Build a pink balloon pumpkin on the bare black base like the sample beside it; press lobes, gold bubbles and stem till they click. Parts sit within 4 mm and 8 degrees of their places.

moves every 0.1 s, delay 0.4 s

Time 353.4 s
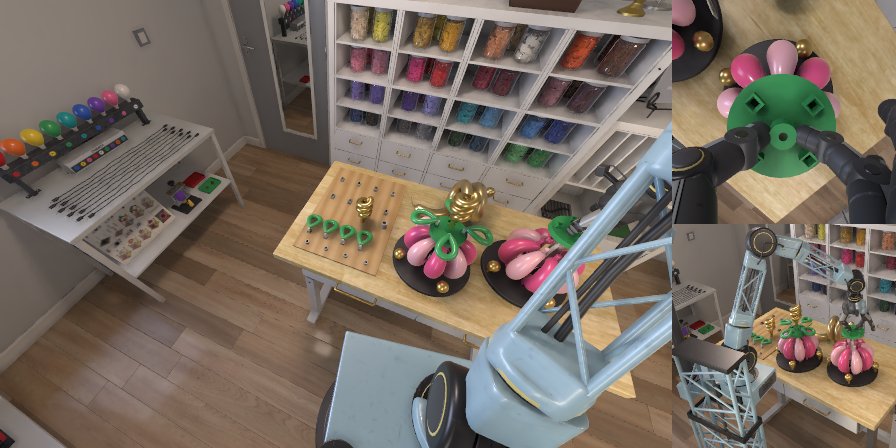C553 R668639356497598518593496537019t500477675i530593677m500519677r470594676e582513298

R501504500
R500504500
R500505500
R500506500
R500506500
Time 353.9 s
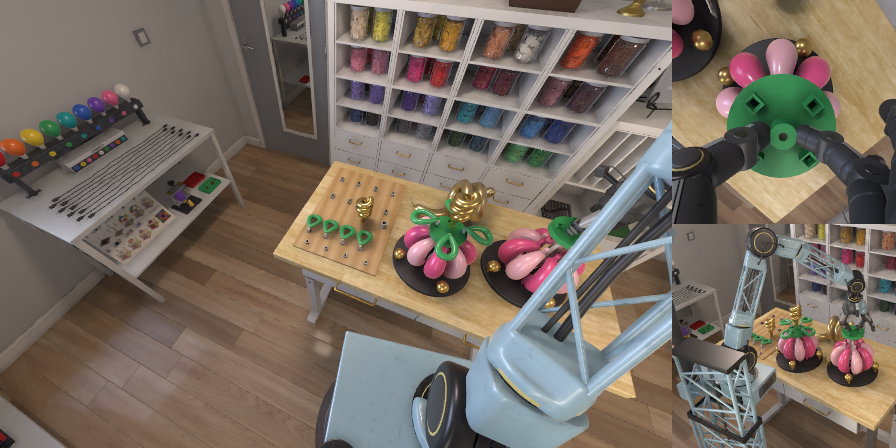C553 R668640356497598518593496537019t500477675i530595677m500519677r470594676e582513298

R500505500
R499505500
R499506500
R500506500
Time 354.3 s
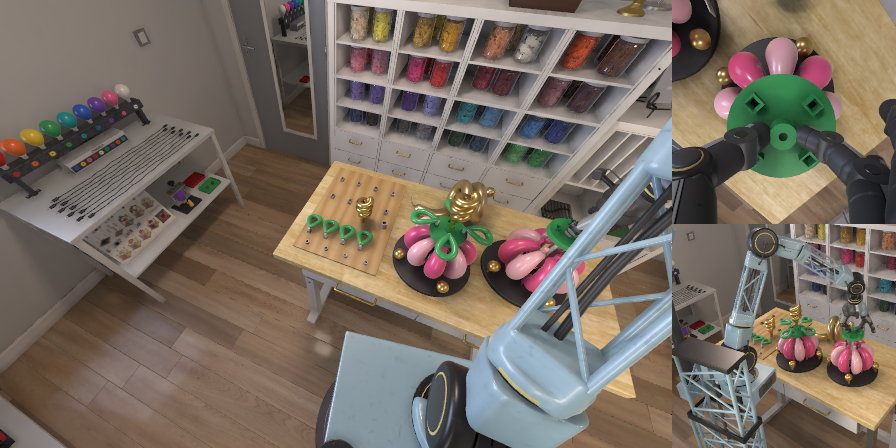C553 R668643356497598518593496537019t500477675i530595677m500519677r470594676e583514299

R500506500
R500505500
R499505500
R500505500
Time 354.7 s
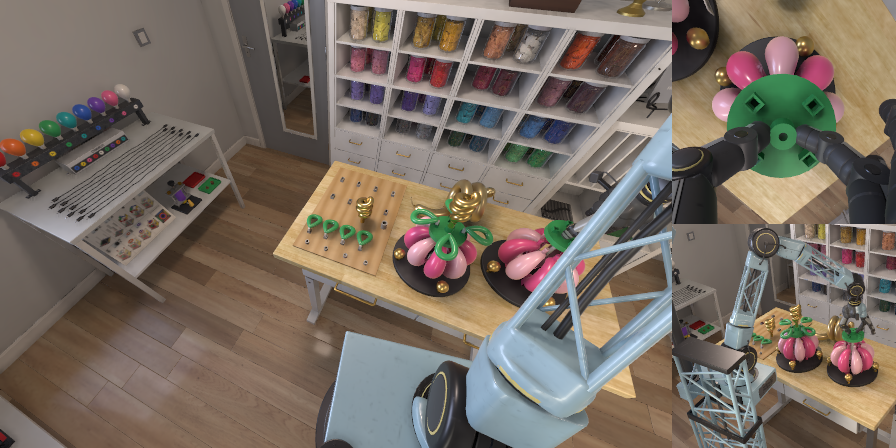C553 R668645356497598518593496537019t500477675i530595677m500519677r470594676e584514300

R500506500
R500506500
R500505500
R500505500
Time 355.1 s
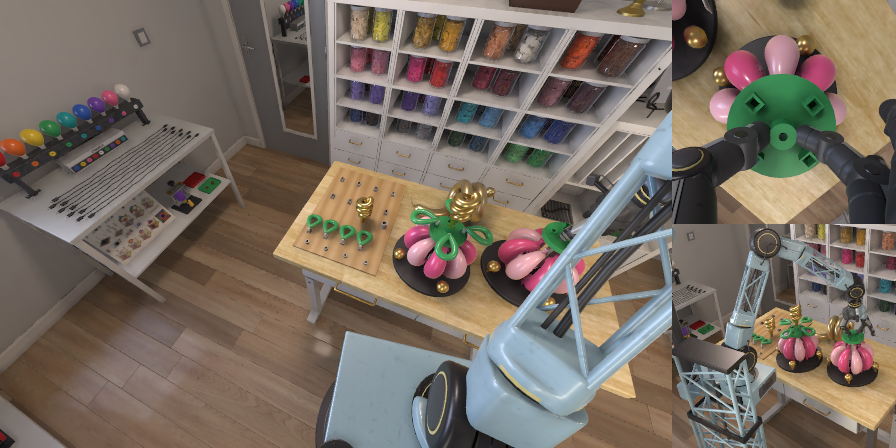C553 R668647356497598518593496537019t500477675i530595677m500519677r470594676e584515301

R500506500
R500506500
R500505499
R500505499
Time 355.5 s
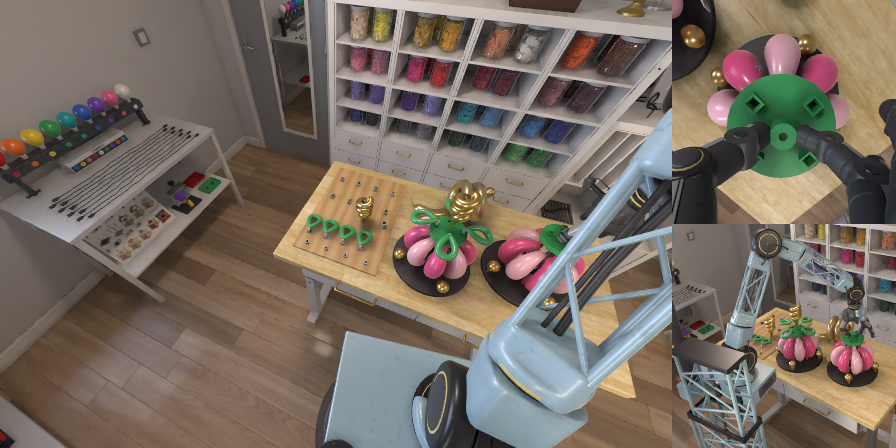C553 R668650356497598518593496537019t500477675i530595677m500519677r470594676e585515302

R500505500
R500506501
R500506500
R500505500
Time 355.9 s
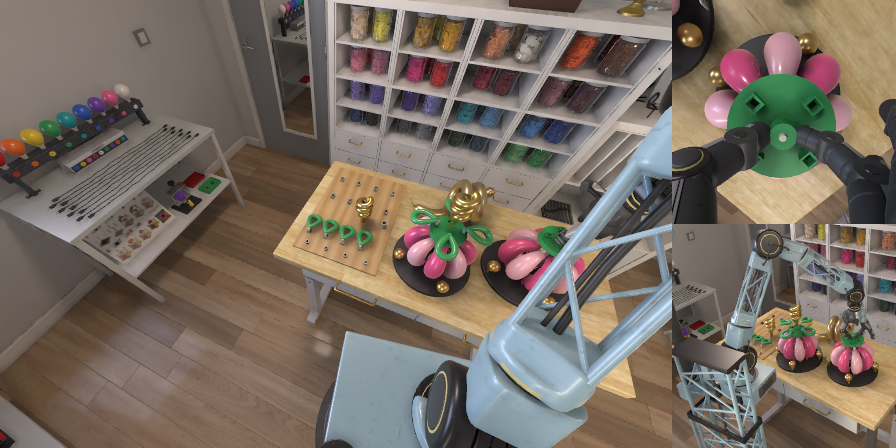C553 R668652356497598518593496537019t500477675i530595677m500519677r470594676e586516303

R499504500
hold
R500500500t500507498m500489496
Rt500508498m500487496
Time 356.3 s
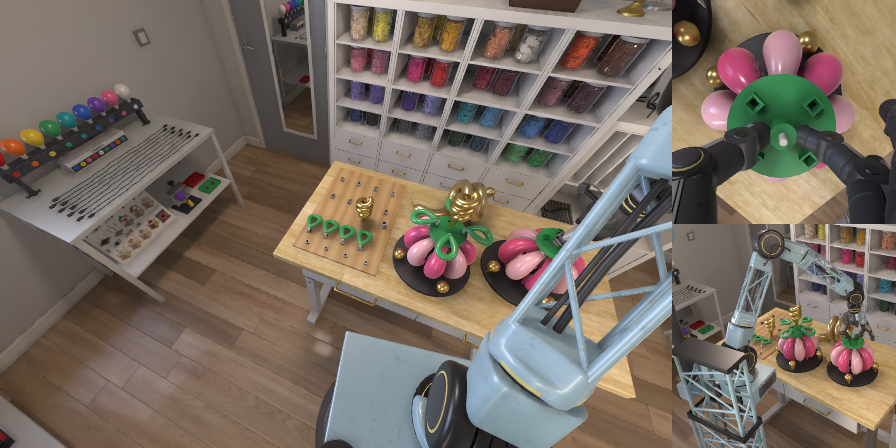C553 R668655356497598518593496537019t500477675i530595677m500519677r470594676e587517304

R500500500
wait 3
Rt500507498m500489496
R500499500t500503499m500495498
Rt500499500m500500501
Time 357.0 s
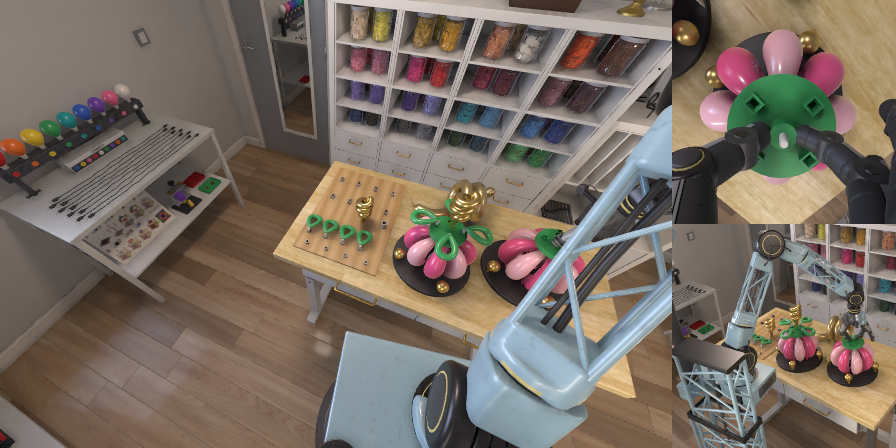C553 R668655356497598518593496537019t500477675i530595677m500519678r470594676e587517304

R500499500m500501500
Rt500499500
R500499500t500499500m500501499
Rt500498500m500502500
Rt500494500i500505497m500507500r500506497
Rt500492500i500517491m500509500r500518491
Ri500521487r500520489
Rt500496500i500520487r500519488
R499499500i500514489r500513490
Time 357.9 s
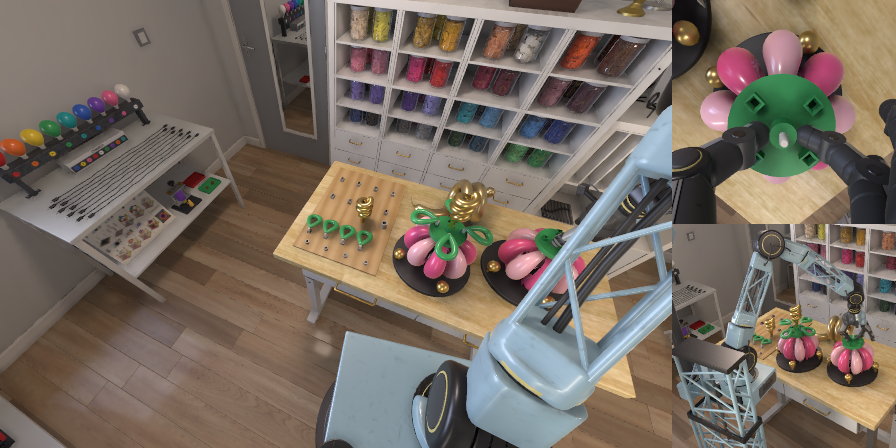C553 R668655356497598518593496537024t500474676i530595677m500522678r470594676e587517304

R499494500i500510492r500511491
R499489500i500506495
R497484502500499500500
R492482506500497500500i500502498r500502498
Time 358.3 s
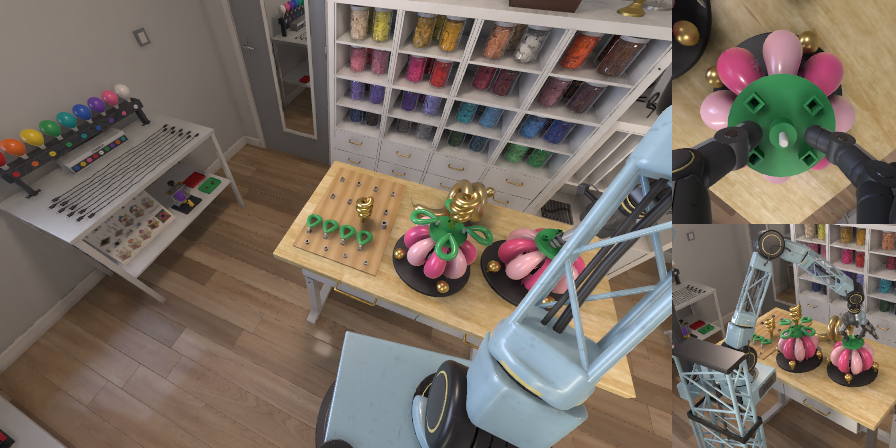C553 R668655356497598518593496537040t500467676i530616664m500530678r470615665e587517304

R480480516500492500500
R467478525501488500500t500501500m500499500
R457476533501484499500t500505500m500495500
R451476537501482500500
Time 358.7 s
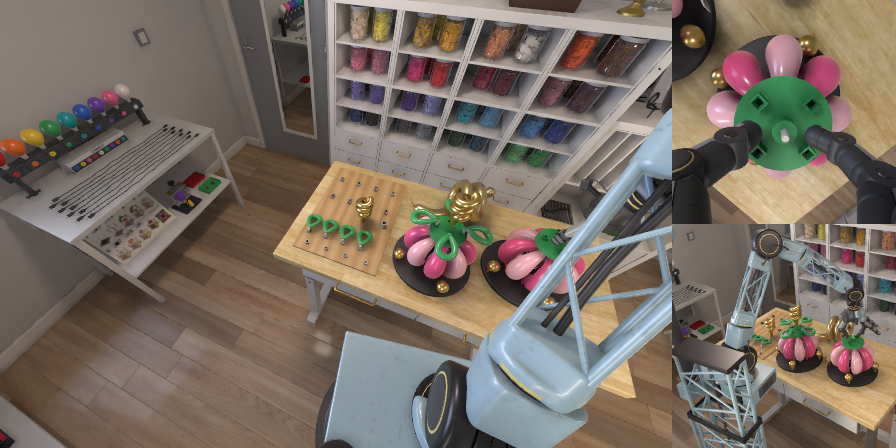C553 R667650357497598518592496538040t500467676i530624658m500530678r470623658e585516302

R448477539501480500500
R447479539501480500500t500505500m500495500
R445481538501480501500t500505500
R444483537501480501500t500501500m500498500
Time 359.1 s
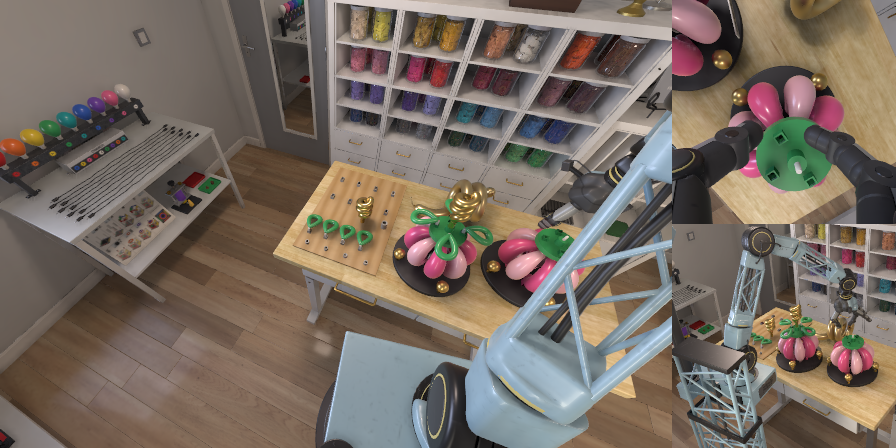C553 R650639370493598518582495558034t500470676i530625657m500527678r470624657e577511297

R443487536501480501500t500506498i500496504m500491497r500497503
R442491534501479501500t500501500i500500501m500499500r500501500
R439497530501479502500t500505499i500498502m500493498r500498502e487502508
R437503527501478502500t500499501i500501499m500503502r500501499
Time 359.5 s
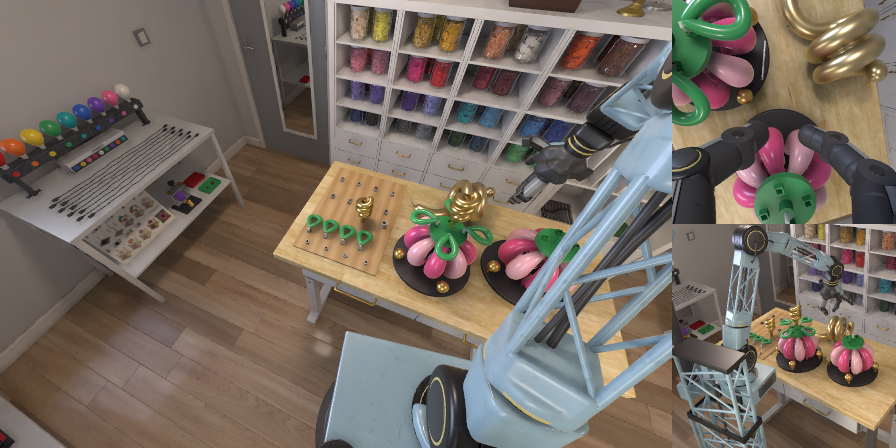C553 R630632383489598517564494576025t500474676i530625657m500523678r470624657e572510295

R436510522501479501500t500502500m500497500r500499500
R435515517501479501500t500498501i500503497m500503501r500502499
R435519513501480502500
R435521511502480502500m500503501
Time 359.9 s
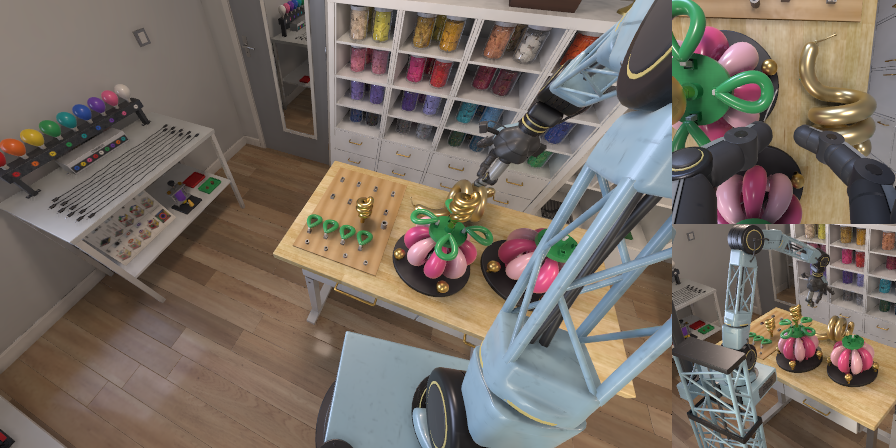C553 R605629397483598514539494592018t500477675i530623659m500518677r470624658e566510296

R436522508501480502500
R436523505501479502500
R436525503501479502500
R436527501501479502500e484509517
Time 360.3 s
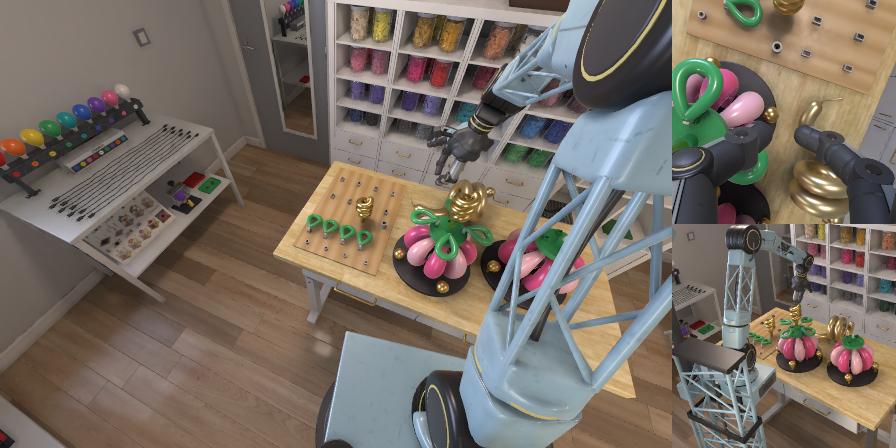C553 R578636403479597509509493599020t500477676i530622659m500520678r470625657e562511301

R438529499501479501500
R439532497500479501500
R441534496500479502500
R442535497500479502500
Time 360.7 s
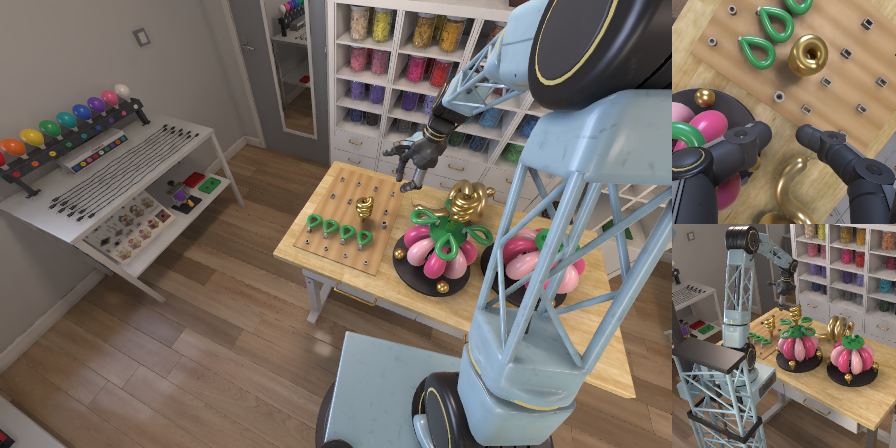C553 R551646405475597503479492597022t500476676i530622659m500521678r470625657e557514307

R442536496500480502500
R441537496500480502500
R442538497501480502500
R442538497501480502500
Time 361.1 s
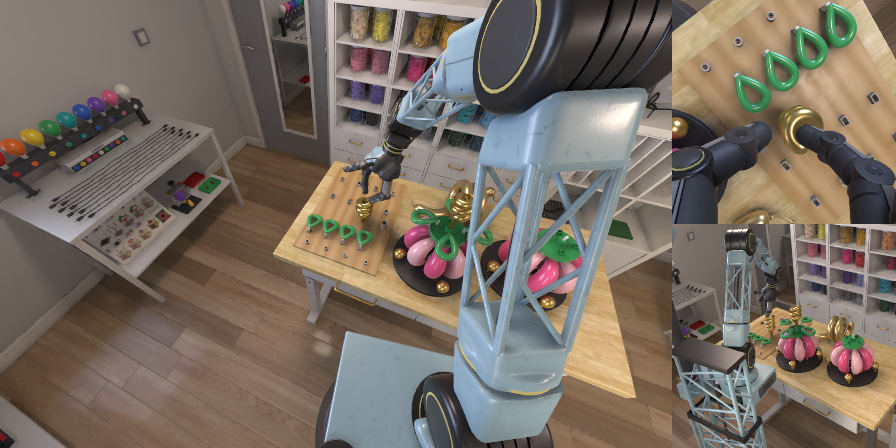C553 R525659404474596495450491586022t500476676i530622659m500521678r470625657e550519316

R443538497500480502500e472529528
R444538497500481501500e470531527
R450536497500483501500e473531524
R459532497500486501500
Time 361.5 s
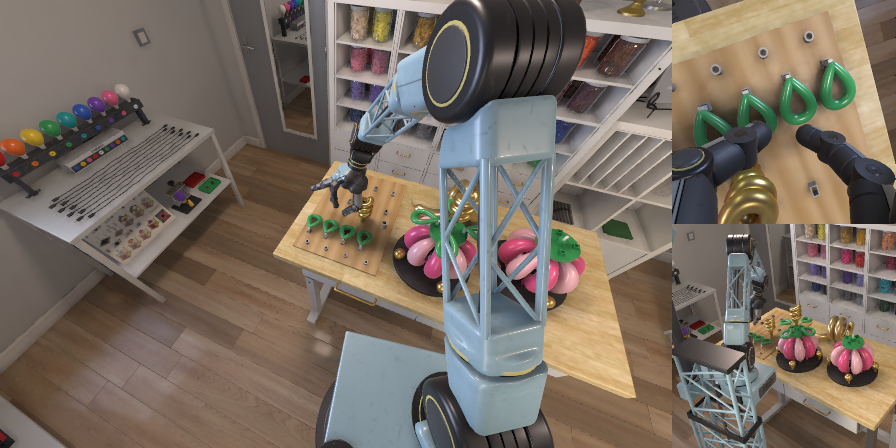C553 R501675402475596487427490568022t500476676i530622659m500521678r470625657e542528328

R473523498500491501500
R484515499501495501500
R494507500
hold
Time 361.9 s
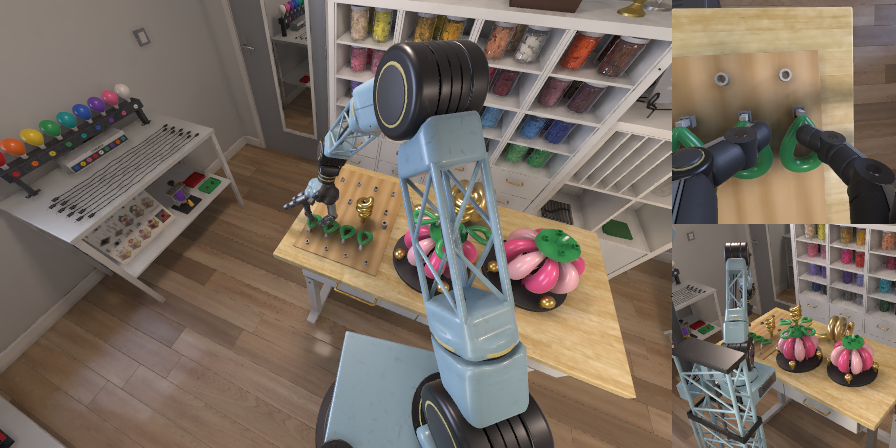C553 R477692400478595479411490545022t500476676i530622659m500521678r470625657e529544341

hold
hold
hold
R501505501499500501500
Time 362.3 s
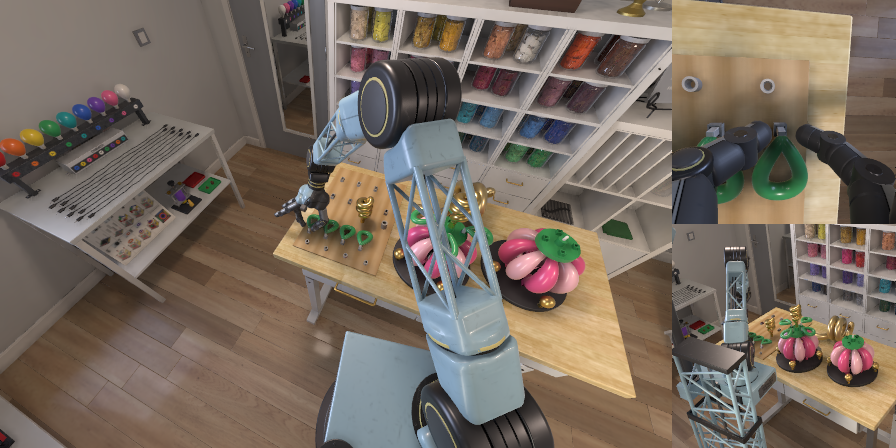C553 R473697400479595478409489540022t500476676i530622659m500522678r470625657e526548343

R500510501t500502500m500498500
R501513502t500505500m500494500
R500512501
Rt500505500m500494500
R500503500t500505500m500494500
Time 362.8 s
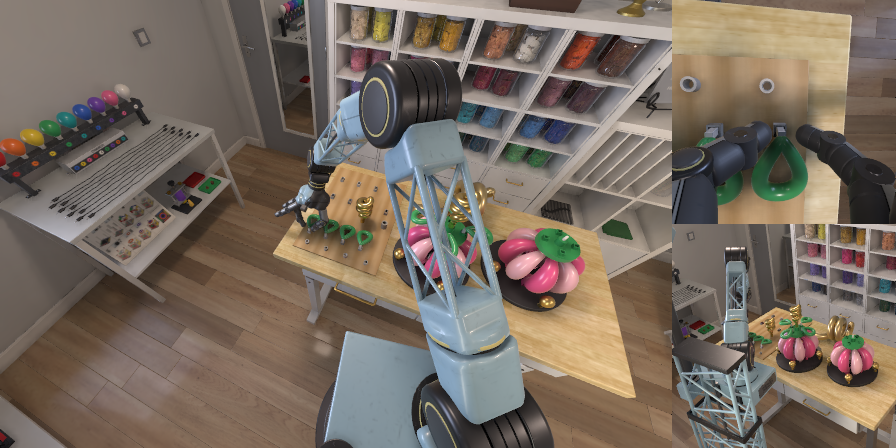C553 R473698400478595478409488541022t500476676i530622659m500521678r470625657e527549345

Rt500505500m500494500
Rt500505500m500494500
R501499500t500501500m500498499
Rt500504498i500501499m500492496r500498502
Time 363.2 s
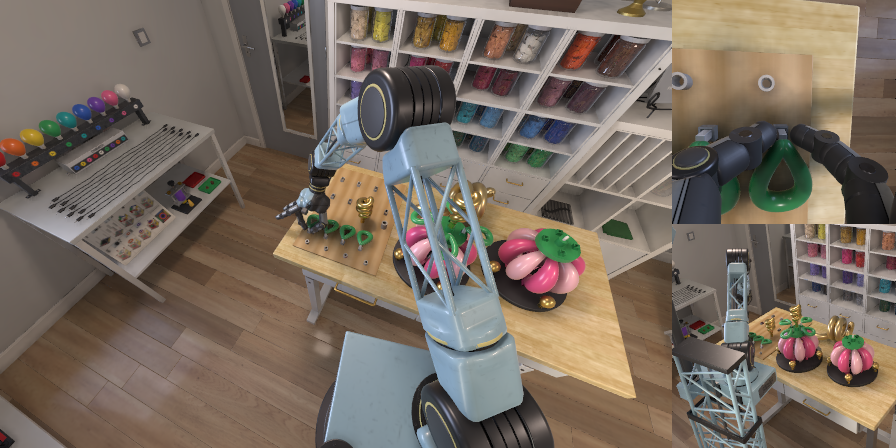C553 R473702400478595478409488541010t500482676i530622659m500515678r470625657e526552346

Rt500508496i500497502m500486493r500493506
R500500500t500511495i500493505m500482492
Ri500492506r500492506
Rt500509497i500494504m500486494r500492506
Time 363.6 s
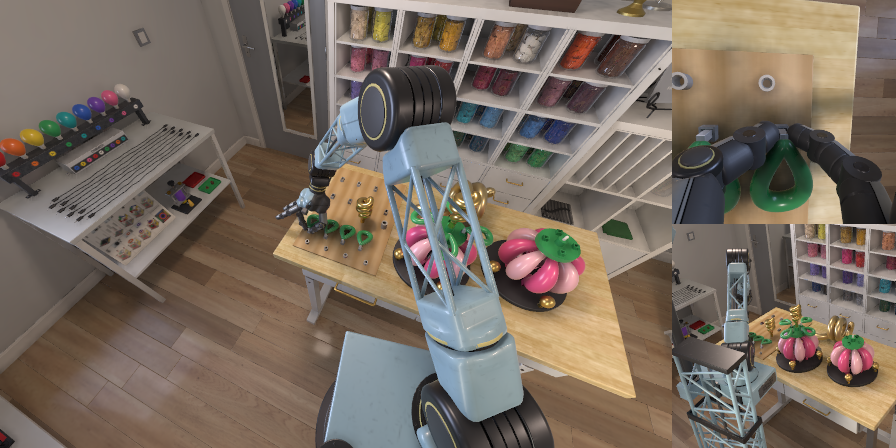C553 R473702400478595478409488541006t500483676i530622659m500513679r470625657e526551346

R500499500t500504499i500497502m500493498r500492506
R500494500r500492505
R501488500i500503498m500493497r500492505
R502482499t500505498r500492505
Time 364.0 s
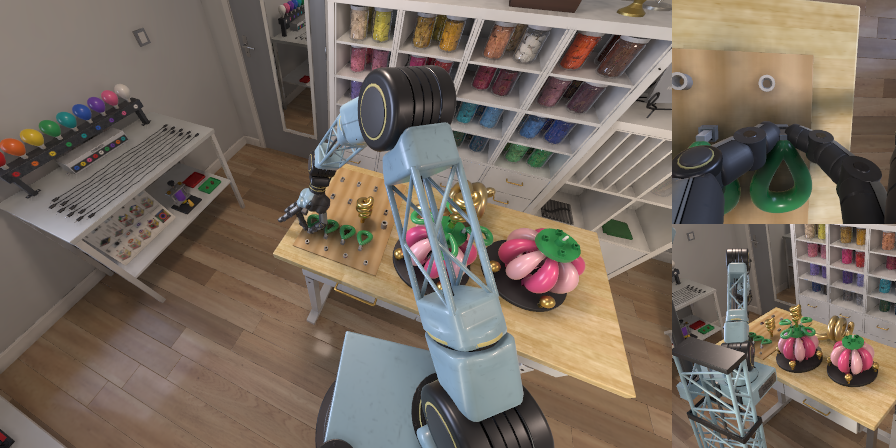C553 R473702400478595478409488541003t500485675i530609670m500510678r470616664e526552346

R505477499r500492505
R514468499i500504497r500492504
R526460498
R539456496m500492497r500496502e521469477
